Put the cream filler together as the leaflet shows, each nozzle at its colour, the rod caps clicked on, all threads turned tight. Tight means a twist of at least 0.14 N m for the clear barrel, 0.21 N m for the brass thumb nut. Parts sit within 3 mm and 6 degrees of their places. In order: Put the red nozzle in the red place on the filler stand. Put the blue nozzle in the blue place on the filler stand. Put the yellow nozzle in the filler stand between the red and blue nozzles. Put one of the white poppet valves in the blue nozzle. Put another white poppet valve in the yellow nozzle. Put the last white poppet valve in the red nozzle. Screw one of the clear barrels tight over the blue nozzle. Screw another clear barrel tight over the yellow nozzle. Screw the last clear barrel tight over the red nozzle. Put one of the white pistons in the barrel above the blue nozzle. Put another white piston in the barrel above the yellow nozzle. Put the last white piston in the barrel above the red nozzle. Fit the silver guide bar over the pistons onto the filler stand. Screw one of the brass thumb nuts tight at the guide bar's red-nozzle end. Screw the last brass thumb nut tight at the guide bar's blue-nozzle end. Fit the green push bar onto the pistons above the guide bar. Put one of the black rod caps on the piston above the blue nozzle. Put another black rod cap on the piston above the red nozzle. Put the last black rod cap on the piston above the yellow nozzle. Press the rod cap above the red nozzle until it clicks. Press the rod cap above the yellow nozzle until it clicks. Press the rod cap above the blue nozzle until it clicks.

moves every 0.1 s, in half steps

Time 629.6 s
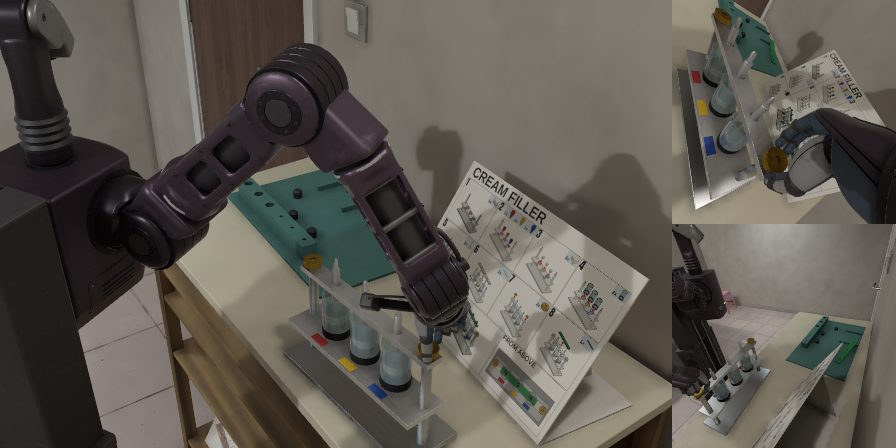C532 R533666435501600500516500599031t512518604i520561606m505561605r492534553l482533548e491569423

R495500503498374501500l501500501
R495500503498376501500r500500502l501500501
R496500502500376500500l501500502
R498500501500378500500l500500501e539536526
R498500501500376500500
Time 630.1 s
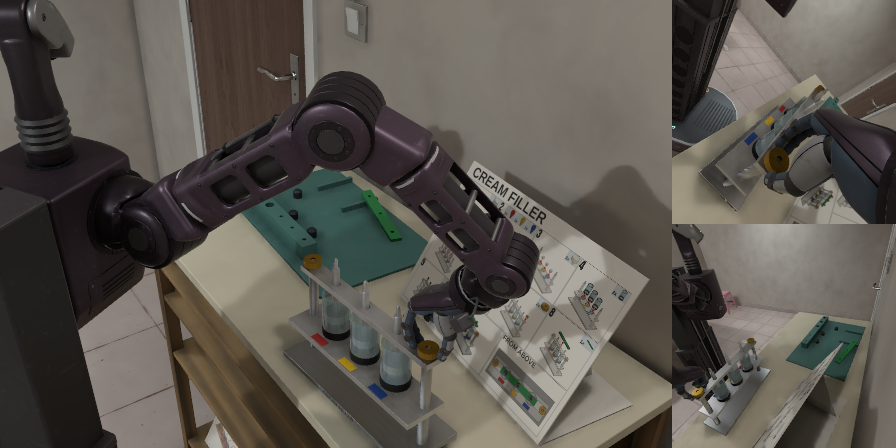C532 R533666435501600500421500561031t512518604i520561606m505561605r492533555l482533550e502579428

R499498503498402501500t500505500i500493500m500495500
R497498504498446501500
R496498502500482500500t500505500i500493500m500494500
Rt500499500i500498499m500494500
R497500499t500502499i500496499m500499499
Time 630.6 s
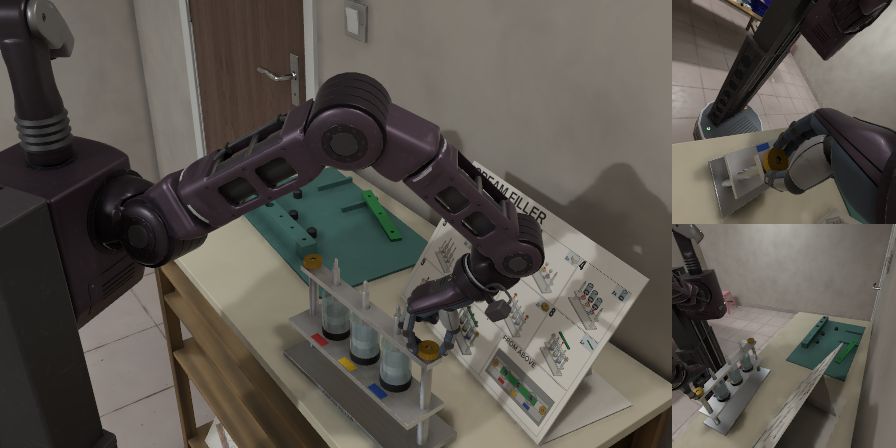C532 R532666435500600501405500530025t512519605i520556606m505556606r492533555l482533550e505581431

Rt501513497i499492498m500495498r500501499l500500499
Rt502523494i498488497m500491496r500500498l500500498
Rt503525492i498487496m500489496r500500497l501500498
Rt503525491i498486495m500489495l501501498
R498500501500526500500i498485495m499488495r500500498l501501498
R498500501500572500500t503521493i498487496m499490496r500500498l500500498
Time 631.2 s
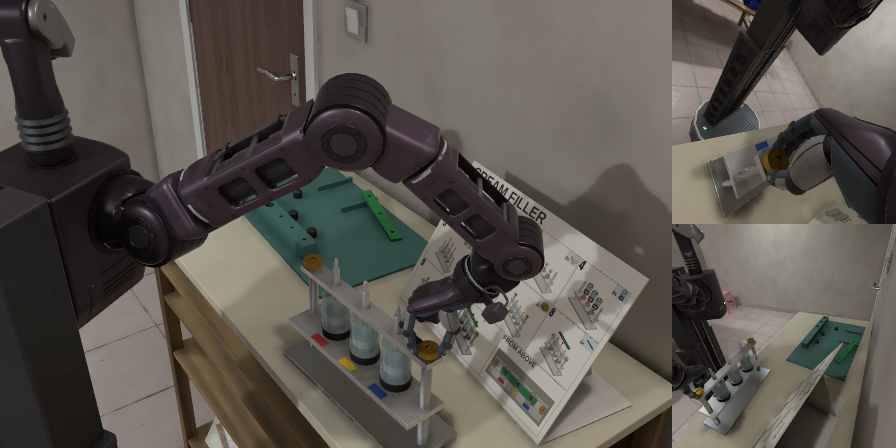C532 R533666435500600500409500541021t511521604i521555606m505555605r492534552l483533547e505581431

R497498499500608500500t504519494i497488496m499491496r500500498l500500498
R497498499500622500500t504521494i497487496m500490496r500500498l500500498e471474476
R498498501500624500500t505524492i497486495m500489495r500500498
R498498501499626498500t505526491i497485495m500488495r500500498l500501498
R498498501500626500500t505527490i497484495
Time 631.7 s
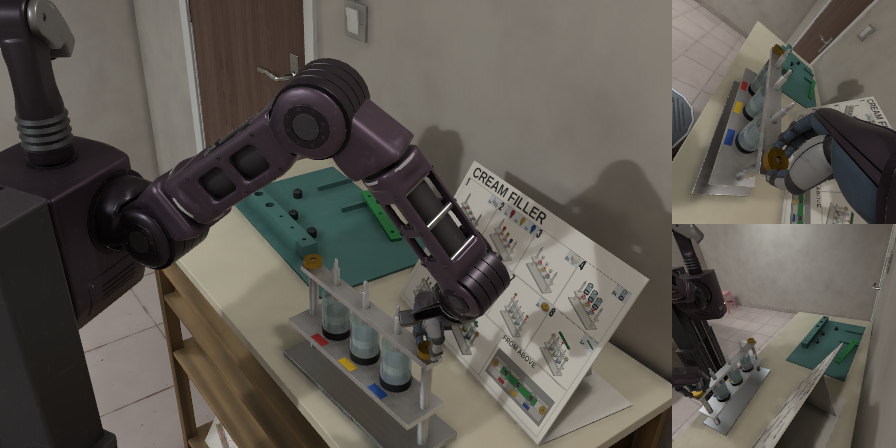C532 R533666435500600500489500599021t512521604i520555606m505555605r492534549l482534544e497574425

R498498501500624500500m500488495r499501499
R500498500500624500500l500501499e447462481
R500498500501624497500
R497498499500600500500t502514497i499492498m500494498e444484453
R496500500499554503500t499500500i500501500m500501500r501499500l500499500
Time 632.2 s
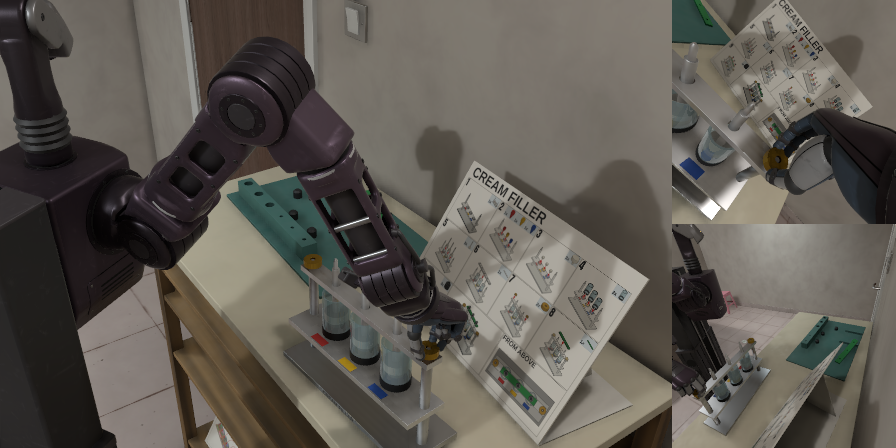C532 R533666435500600500575500566022t512522604i521556606m505556606r491534548l482535543e483566417

Rt500498500i500502500m500502500
Rt500495500i499503500m499503500
Rt500495500i499504500m499503500
Rt500497500
Rt500499500i500503500r500500501l500500501
R499498503t500501500i500501499m501501500r499500503l501499502
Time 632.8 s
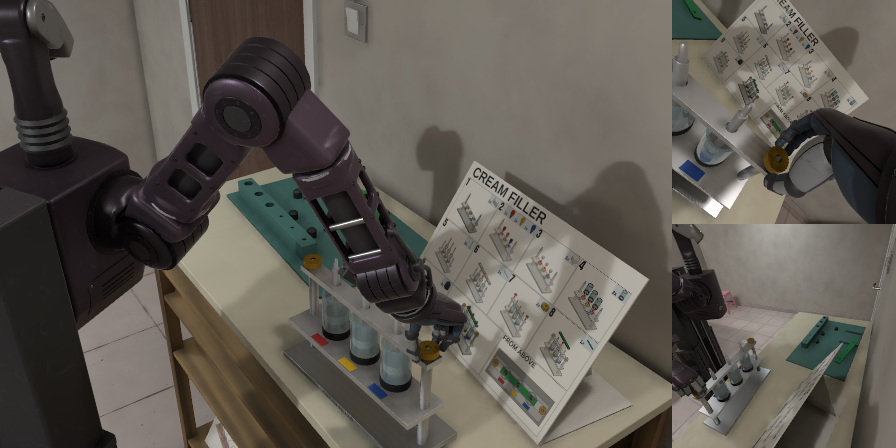C532 R532667435500600500577501564032t512516604i520561606m504560606r492533548l482534543e481566416

R502498504501474497500i500500499l501499504
R502498504501430497500i500499499r499501504l500499503
R499500503500392500500t500501500r500501503
R496502502498378501500r500501503l500500501e566534535
R495502503498376501500r500500502l500500501
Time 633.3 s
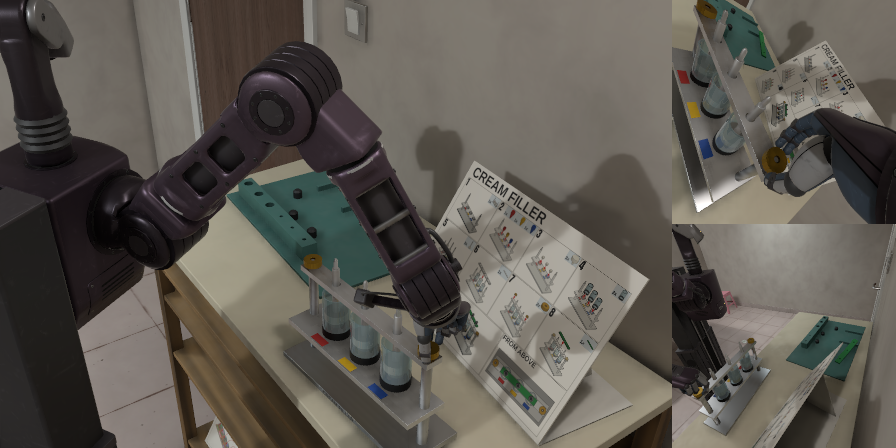C532 R533666435501600500526500597031t512517604i520561605m505560606r492534553l482533547e491569422

R495500503498376501500r500500502l501500501
R496500502498376501500l500500501
R496500502498376501500l500500501
R497500504500378500500l500500502e539536526
R497500504500378500500
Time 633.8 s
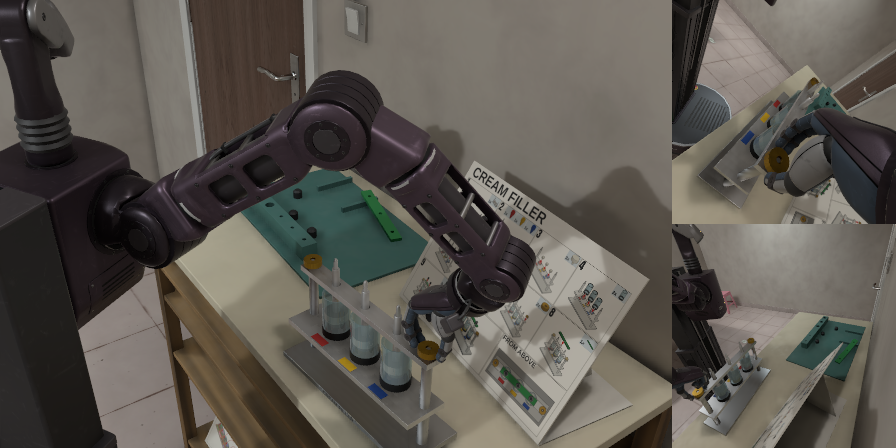C532 R533667435501600500428500569031t512518604i520561605m505560606r492534555l482533549e502579427

R498498501498402501500t500505500i500496500m500494500
R498498501498444501500
Rt500505500i500496500m500494500
Rt500501500i500499500m500498499
Rt501511497i499496499m500494497r500500499l500500499
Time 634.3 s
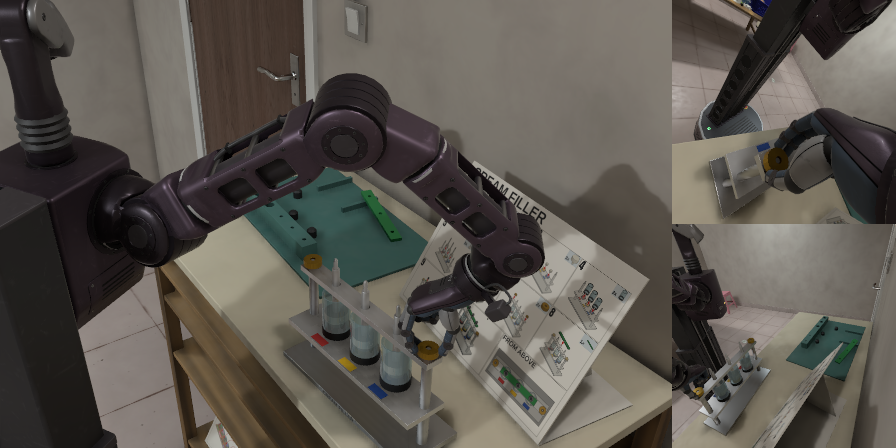C532 R533666435500600500405500531025t512520605i520558605m505557606r492534555l482533550e505581431

Rt502521493i499491497m500490495r500500497l501500498
Rt503527490i498488496m499486494
R498498501500506500500l501501498
R496498502500538500500i498488496m499485494r500500498l501500498
R496498502500572500500r500500498
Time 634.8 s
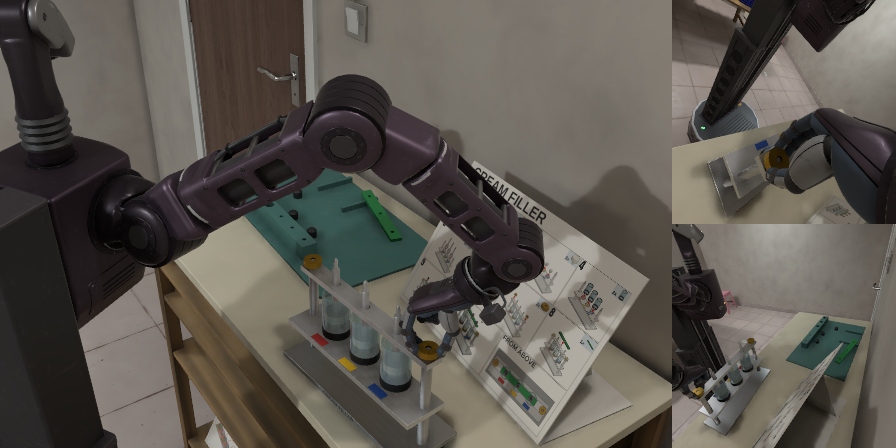C532 R533667435500600500411500545021t513522604i519556605m505556605r492534552l483533547e504581430

R498498501500594500500i499488497r500500498l500500498
R498498501500598500500e477482480
R498498501500598500500t501525490m500486494r500500498l500500498
R498498501499598498500
R498498501499598498500
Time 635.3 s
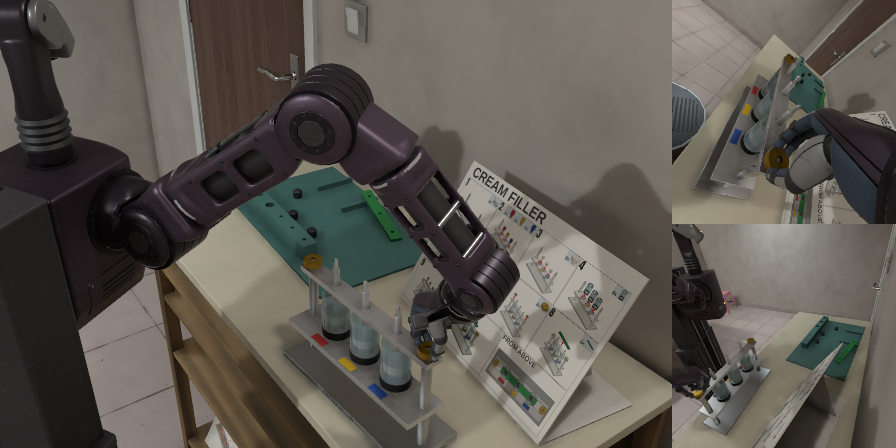C532 R532667435500600500474500597021t512522604i520556605m505556605r492534549l482533544e498575425

R498498501500596500500r500501498l500501499e466468490
R498498501502588499500
R498498501500582500500
R498498501500578500500
R501498502500578500500
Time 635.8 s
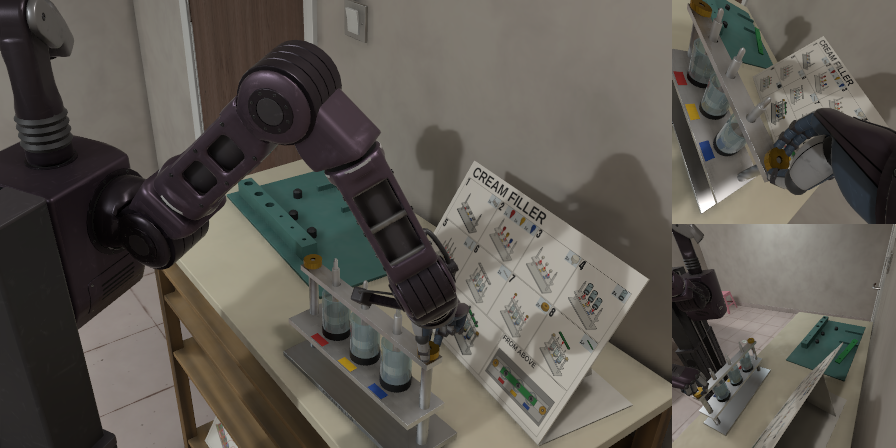C532 R532667435500600500545500589021t512523604i520556605m505557605r492535548l482534544e489568422

R501498502499576498500
R500498500499572498500e459492460
R500500500500546500500
R500500500500520500500
Rt506525491r499501499l500501499
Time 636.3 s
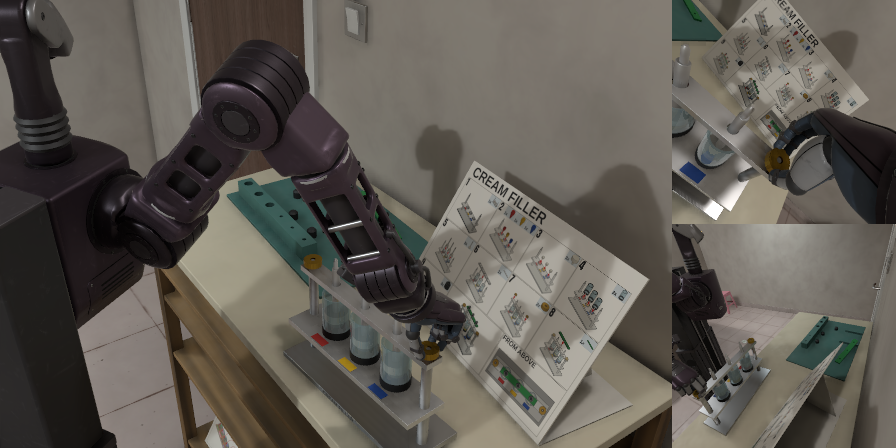C532 R532667435500600500577500564021t509523604i521556605m505557606r492535548l482534544e481566414

hold
hold
R502498499497512499500
R500498500498526501500e482508471
R500498500500532500500
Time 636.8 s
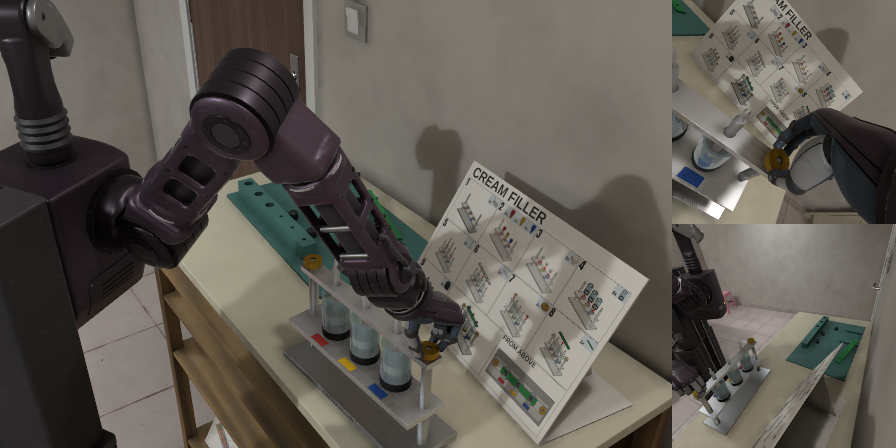C532 R532667435500600500582500557021t510523604i521556605m505557606r491536547l482535543e479567411

R500500500500530500500t507525491r500501500e505488524
R500498500499530498500e503492516
R502498499499528498500e496500497
R501500497500524500500t510525490i497489496e497502493
R499500498
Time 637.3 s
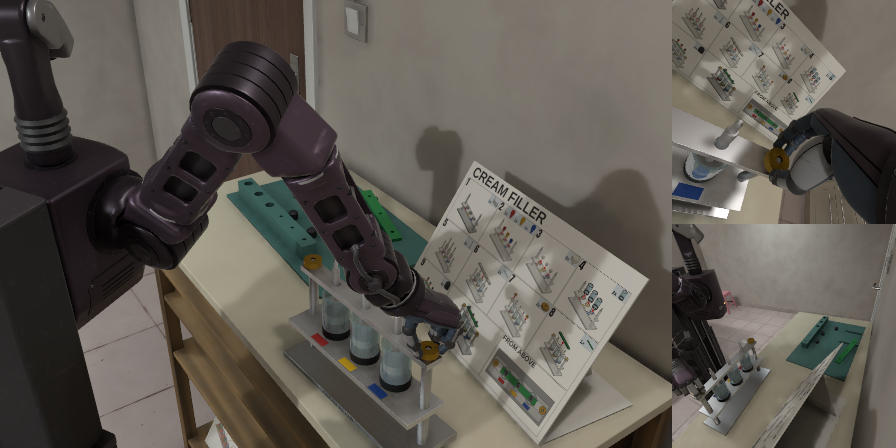C532 R532667435500600500593500536021t509523604i521556605m505556605r491536547l482535543e479566412

hold
hold
Rt509524491i498486496
hold
hold
R500498504
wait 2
Rt508521493i497489496m500490496
Rt503508498i499496499m500496499
Rt500499500i500501500m500501500
Rt500497500i501503500m500503500
R497500504t501496500i500505500m500505500
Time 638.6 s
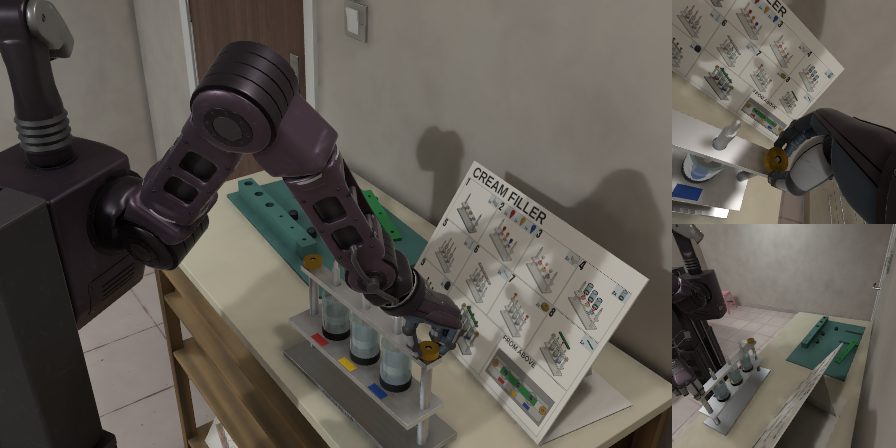C532 R533667435500600500594500534024t510521604i521558605m505557605r491536547l482535543e479566413

Rt502495500i500506500m500506500r500500502l500499501
Rt502496500i499503500r500498505l500498505
Rr500499503l500499503
Rt501500500r500498505l500499502
Rr500500503l501500501
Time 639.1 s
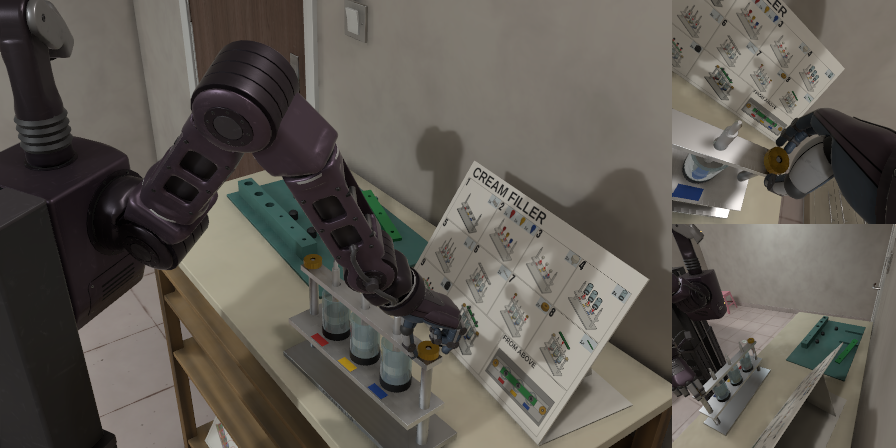C532 R533667435500600500594500534034t512516604i520563605m505562605r491535551l481533546e479566413

R499498503497496499500
R499498503500470500500r500500502l501500501
R499498503500438500500l500500501
R497500499500418500500l500500501
R498502496500414500500r500500501l500500501
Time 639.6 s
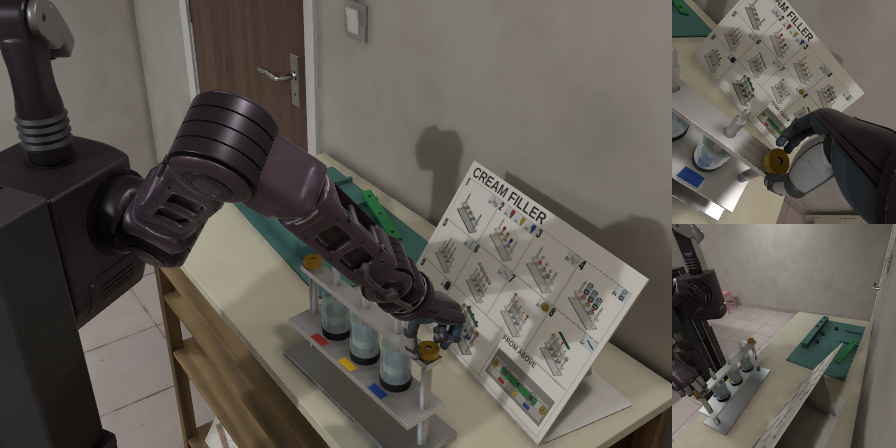C532 R533667435500600500577500564033t512517604i520563605m505563605r491534555l482533548e473577396

R498502501500414500500l500500501
R498500505500416500500l500500501
R499498507500442500500l500500501
Rl500500501
hold
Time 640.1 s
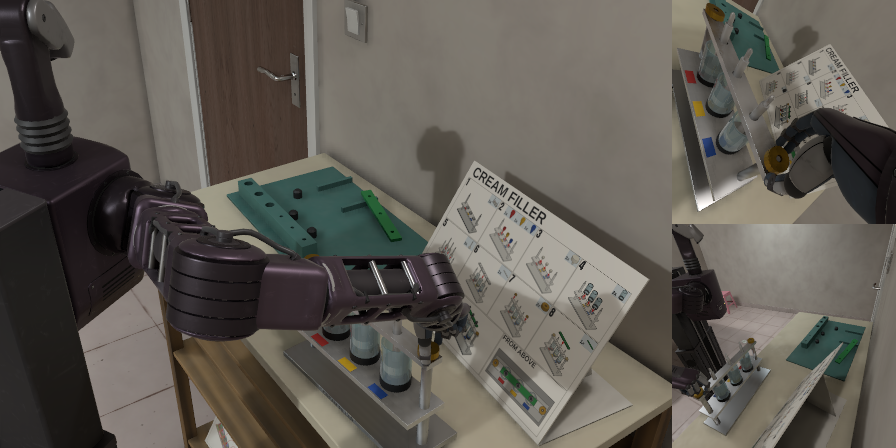C532 R533667435500600500531500595033t512517604i520563605m505563605r491534555l482533549e473601381

Rl501500501
Rt501504500i500496500m500495500
hold
Ri500496500m500495500
Rt500503501i500496500
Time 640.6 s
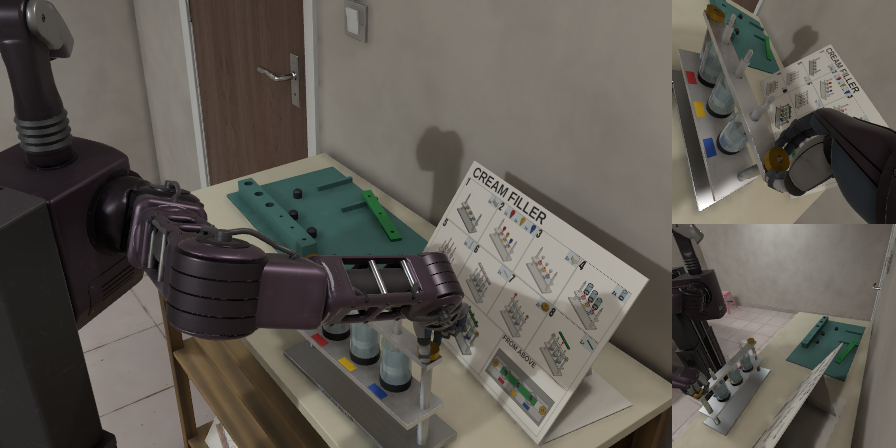C532 R533667435500600500532500595026t513520604i520559605m505558606r491534555l482533550e473600381

Ri500495500m500500499
Rt500501500i500499500m500498499
Rt501510497i499496499m500493498r500500498l500500499
Rt501514496i499494498m500491498l500500498
Rt501516495i499492498m500491497r500500497
Rt501516495i499491498m500491497l501500498
Rt502518494i499490497m500489496r500500498l501500498
Rt502518494i499489497r500500498
Rt502519494r500500498l500500498
Rt502521493i498489497m499489496r500500498l500500498
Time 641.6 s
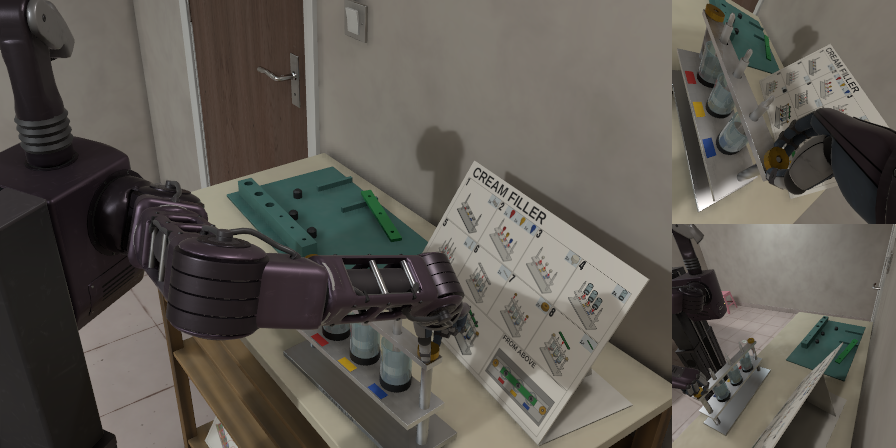C532 R533667435500600500532500595022t513522604i521557605m505556605r492534551l483533546e473600381

R496498502500518500500i498488497r500500498
R496498502500538500500t502523492m499488496r500500498l500500498
R496498502498550501500i498487496r500501498
R499498503498552501500t505525491m500487495l500501499
R499500503499552498500t507524491r500501499
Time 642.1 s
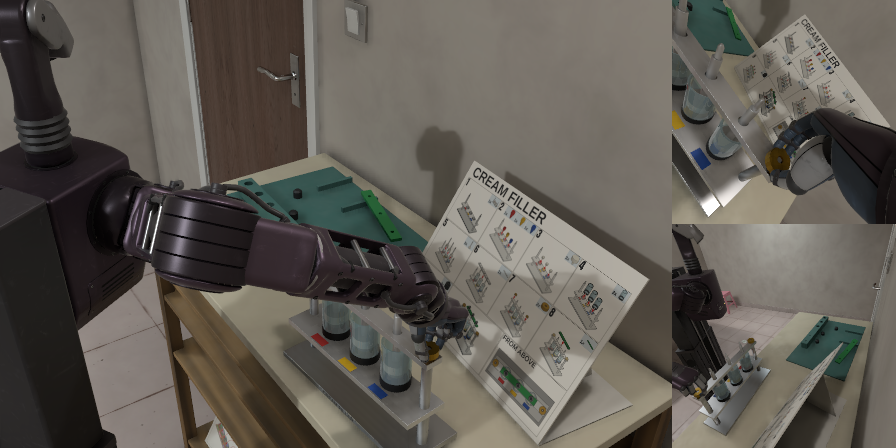C532 R532667435500600500561500579020t508523604i521556605m505556605r492535548l482534544e471590385

R501498502499552498500t509524491r500501499
R501498502500540500500t511524491l500501499
R499500503500494500500
hold
Rt513525490
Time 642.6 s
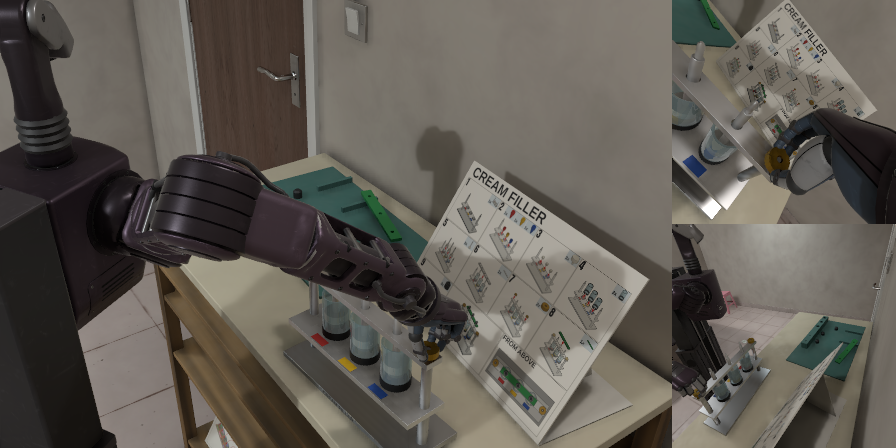C532 R533667435500600500569499572020t508524604i521556605m505556605r492536547l482535543e471584389

hold
hold
R499500503500516500500t512525491i497487496
R499500503500530500500
R500500504498538501500t513525490
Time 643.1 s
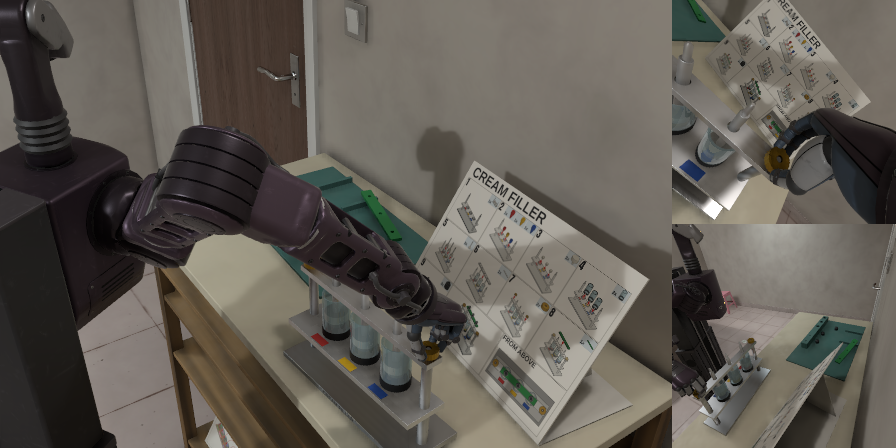C532 R533667435500600500577500564020t508523604i520555605m505556605r492536547l482535543e473579394

R500500504498538501500
R499500503500526500500
Rt516526490
R498500501500504500500
hold
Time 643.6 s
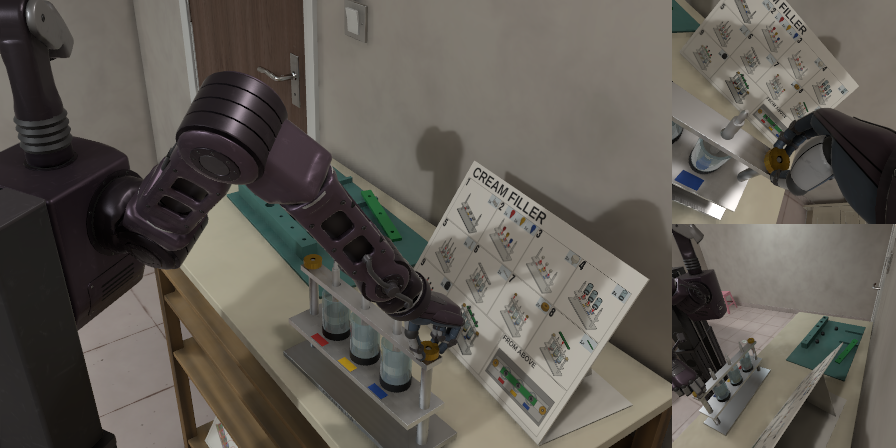C532 R533667435500600500585500552020t508523604i520555605m505556605r492536547l482535543e476570404

Rt517526489
hold
R499500503500500500500t510514496i498494498m500493497
R499500503500496500500t499500500i500499500m500499500
R499488503500492500500t500498500i500502500m500502500
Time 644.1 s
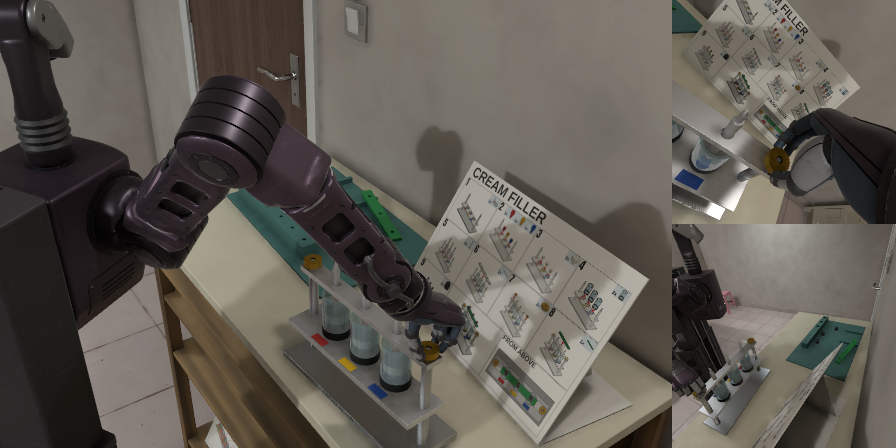C532 R533667435500600500584500554022t507522604i520556605m505556605r492536547l482535543e476571403

R498470505500486500500t500496500i500504500m500504500
R493456508501480502500t503495500i500506500m500506500r500500501l500500501e449552420
R495454503501484502500t504496500i500504500m500504500r500499504l500499504e445594395
R502454495497492499500t504498501r500499503e457596410
R505450496r500499505l500499502e471572445
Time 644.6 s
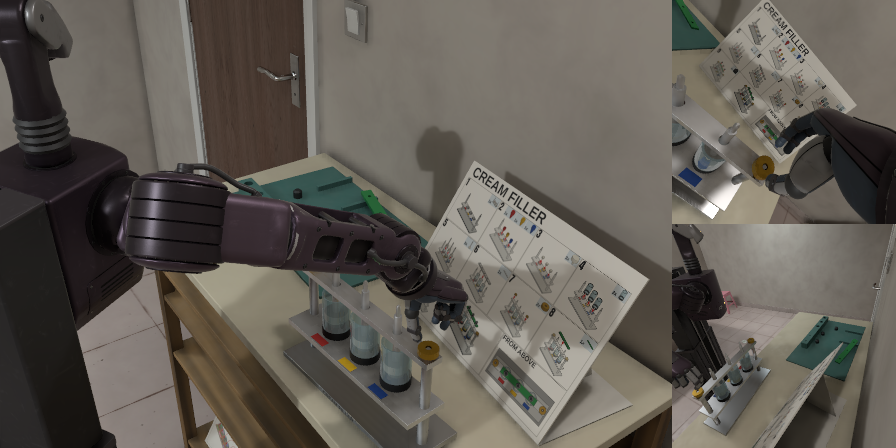C532 R533657435500600500578500563032t511517604i520561605m505562605r492535551l482534546e465585386

R501446502t502500501r500499504l501499503e483548468
R498462505500498500500r500499504e490532480
R497482504r500500502l501499502e496514491
Rr500500501l500500502e502504499
hold
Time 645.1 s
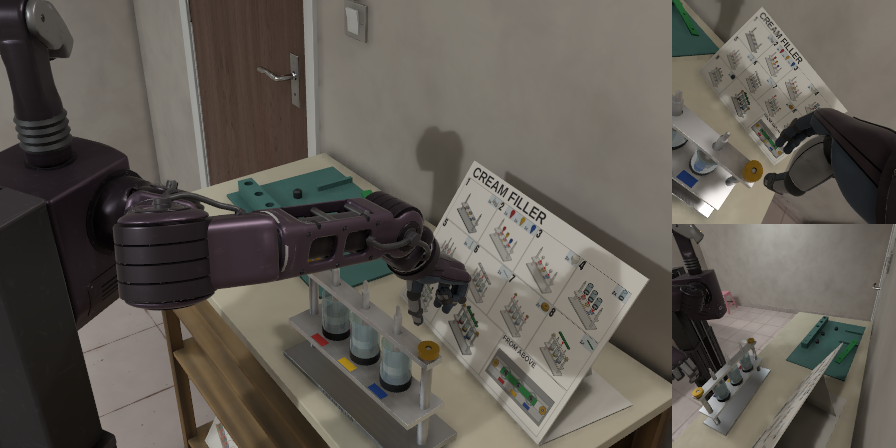C532 R533650435500600500577500564032t512517605i520561605m505562605r492534555l482533549e463592381

hold
hold
hold
B504505502
B510515507
B518528512
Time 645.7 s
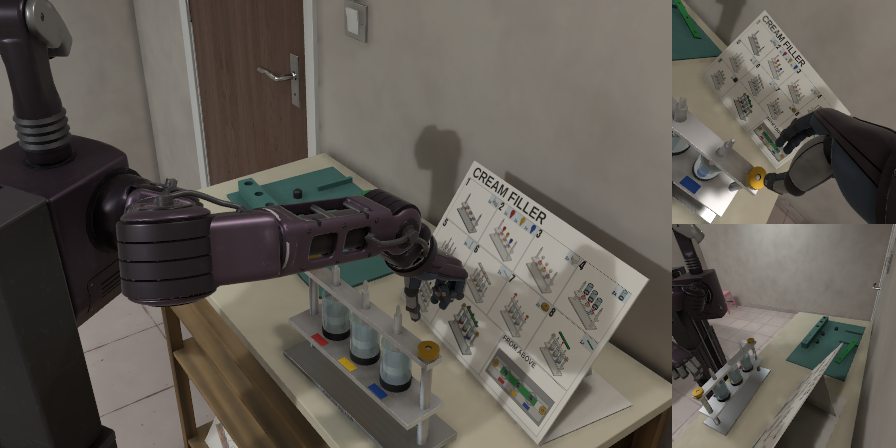C532 R531651440500600500576500565032t512517605i520561605m505562605r492534555l482533550e462592385

B525538517
B530546520
B533550522
B534552523
B533550523
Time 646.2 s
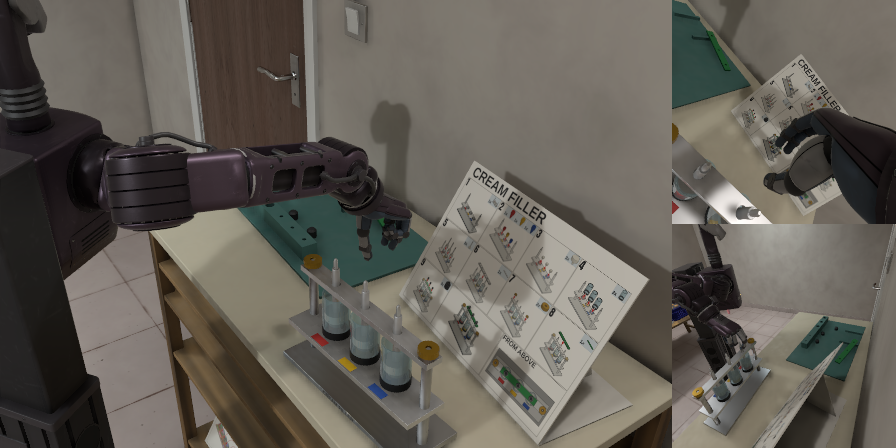C532 R515650477500600500571500571032t512517605i520561605m505562605r492534555l482533550e452591414

B529545520
B525539517
B518528512
B511517508
B505507504
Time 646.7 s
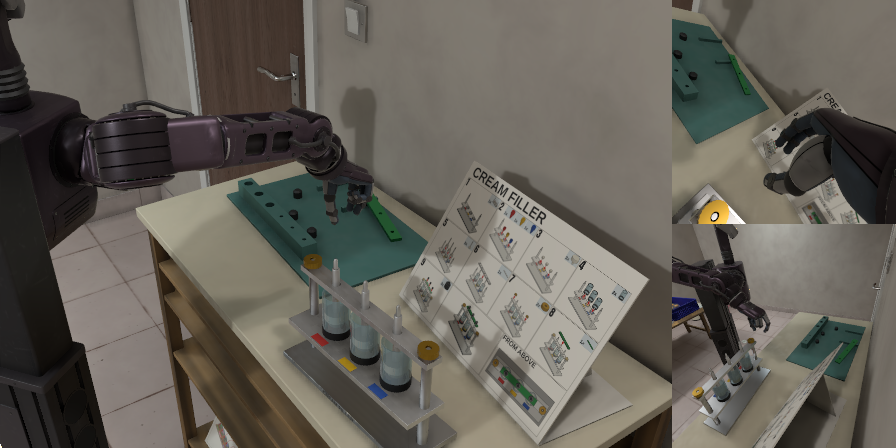C532 R504650500500600499567500574032t512517605i520561605m505562605r492534555l482533550e443592435

B507508504
B515517508
B525529514
B533539519
B538545522
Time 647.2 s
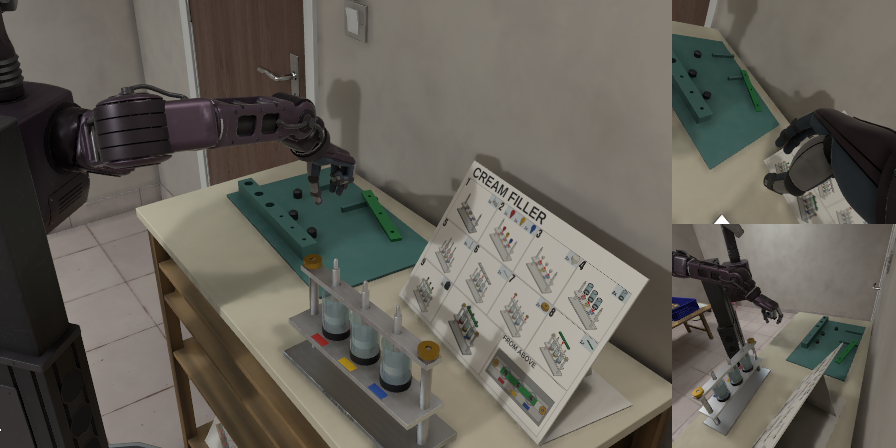C532 R495650520500600500564500577032t512517605i520561605m505562605r492534555l482533550e438591451

B540547523
B539547523
B536544522
B531537519
B525529514
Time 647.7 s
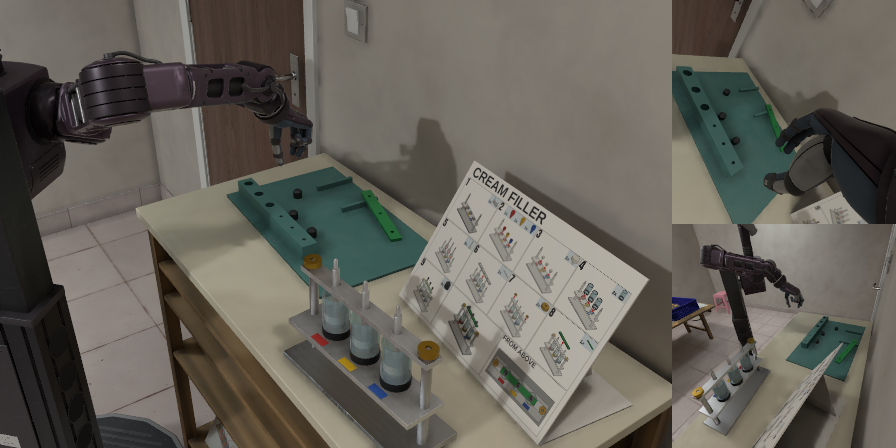C532 R477650555500600499558500582032t512517605i520561605m505562605r492534555l482533550e425592483

B516519509
B507508504
hold
hold
hold
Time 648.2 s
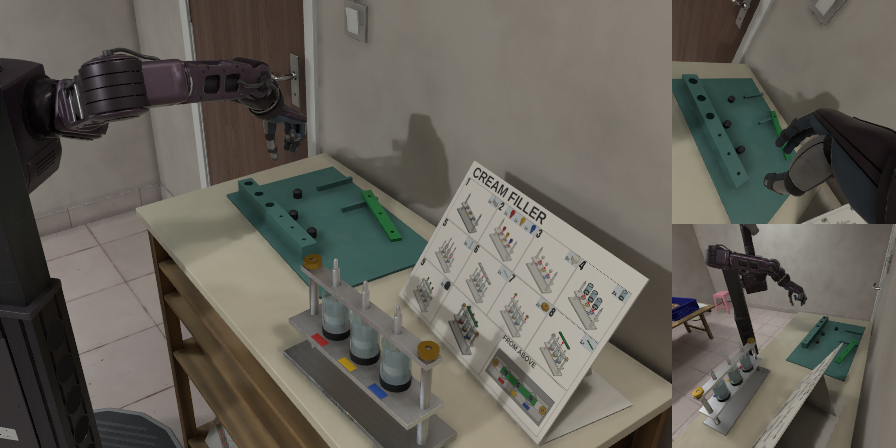C532 R475651559500600500557500582032t512517605i520561605m505562605r492534555l482533550e422592489

hold
hold
hold
hold
hold
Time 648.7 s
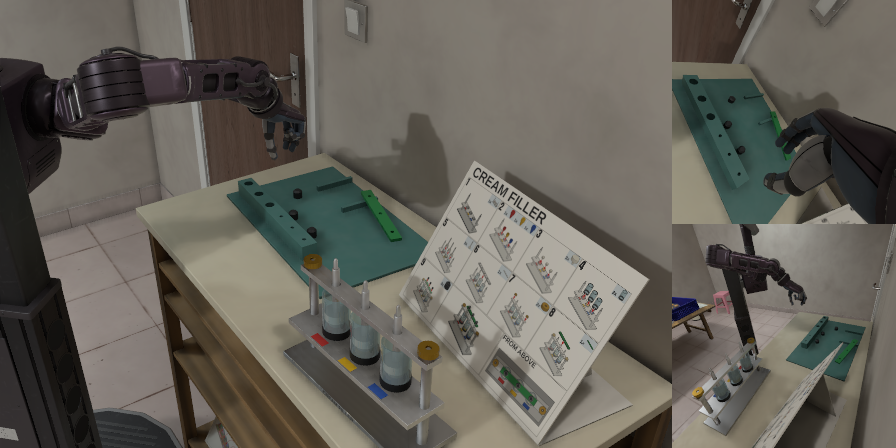C532 R474650560500600500557500582032t512517605i520561605m505562605r492534555l482533550e422592489

hold
hold
R532524529500512500500
R569552556500526500500t500496500i500504500m500504500
R590572572500532500500
R590578572499534498500e596504598
